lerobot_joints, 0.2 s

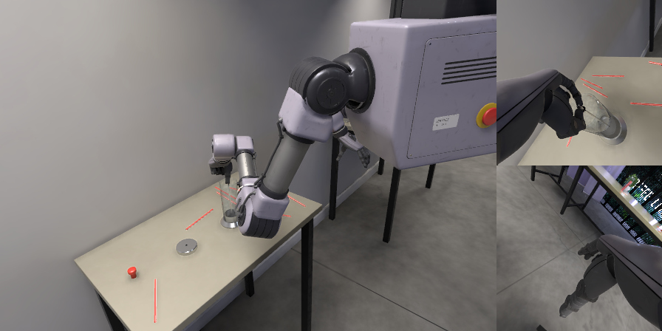R joints 55 -7 25 148 101 -49, 587 -185 134, 6 1 -100, -56 -82 -4, 96, tips 15 -12 123, 26 105 124, 5 106 125, -16 106 122, -40 102 103. L joints 2 22 107 17 -70 11, 500 383 187, 3 -1 -100, -100 -7 -3, 0, tips 14 -36 108, 22 -54 110, 5 -45 63, -12 -43 56, -27 -39 51. Torso joints 645. Base. Camera -537 481 763, 88 -16 -45, -21 -97 -8
{"right_j1.pos": 54.5, "right_j2.pos": -6.8, "right_j3.pos": 25.3, "right_j4.pos": 148.5, "right_j5.pos": 101.2, "right_j6.pos": -48.8, "right_grip.pos": 100, "right_thumb_x.pos": 15.0, "right_thumb_y.pos": -12.1, "right_thumb_z.pos": 123.1, "right_index_x.pos": 25.9, "right_index_y.pos": 105.4, "right_index_z.pos": 124.4, "right_middle_x.pos": 5.0, "right_middle_y.pos": 106.3, "right_middle_z.pos": 125.3, "right_ring_x.pos": -16.1, "right_ring_y.pos": 106.2, "right_ring_z.pos": 121.7, "right_little_x.pos": -39.7, "right_little_y.pos": 102.0, "right_little_z.pos": 103.2, "left_j1.pos": 2.3, "left_j2.pos": 22.4, "left_j3.pos": 107.4, "left_j4.pos": 16.9, "left_j5.pos": -70.2, "left_j6.pos": 11.3, "left_grip.pos": 0, "left_thumb_x.pos": 14.5, "left_thumb_y.pos": -35.8, "left_thumb_z.pos": 108.0, "left_index_x.pos": 21.5, "left_index_y.pos": -54.3, "left_index_z.pos": 109.6, "left_middle_x.pos": 5.0, "left_middle_y.pos": -44.8, "left_middle_z.pos": 62.6, "left_ring_x.pos": -11.8, "left_ring_y.pos": -43.0, "left_ring_z.pos": 56.1, "left_little_x.pos": -27.5, "left_little_y.pos": -39.0, "left_little_z.pos": 51.3, "t1.pos": 645.2, "forward.pos": 0.0, "left.pos": 0.0, "turn_left.pos": 0.0}

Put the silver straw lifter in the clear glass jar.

{"right_j1.pos": 54.5, "right_j2.pos": -6.8, "right_j3.pos": 25.3, "right_j4.pos": 148.5, "right_j5.pos": 101.2, "right_j6.pos": -48.8, "right_grip.pos": 100, "right_thumb_x.pos": 15.0, "right_thumb_y.pos": -12.0, "right_thumb_z.pos": 123.1, "right_index_x.pos": 25.9, "right_index_y.pos": 105.4, "right_index_z.pos": 124.4, "right_middle_x.pos": 5.0, "right_middle_y.pos": 106.3, "right_middle_z.pos": 125.3, "right_ring_x.pos": -16.1, "right_ring_y.pos": 106.2, "right_ring_z.pos": 121.8, "right_little_x.pos": -39.7, "right_little_y.pos": 102.0, "right_little_z.pos": 103.2, "left_j1.pos": 2.3, "left_j2.pos": 22.4, "left_j3.pos": 107.4, "left_j4.pos": 16.9, "left_j5.pos": -70.3, "left_j6.pos": 11.3, "left_grip.pos": 3, "left_thumb_x.pos": 15.0, "left_thumb_y.pos": -31.3, "left_thumb_z.pos": 108.0, "left_index_x.pos": 22.0, "left_index_y.pos": -59.3, "left_index_z.pos": 109.6, "left_middle_x.pos": 5.0, "left_middle_y.pos": -44.3, "left_middle_z.pos": 64.1, "left_ring_x.pos": -11.7, "left_ring_y.pos": -42.6, "left_ring_z.pos": 57.6, "left_little_x.pos": -27.6, "left_little_y.pos": -38.5, "left_little_z.pos": 52.3, "t1.pos": 645.2, "forward.pos": 0.2, "left.pos": 0.0, "turn_left.pos": 0.0}
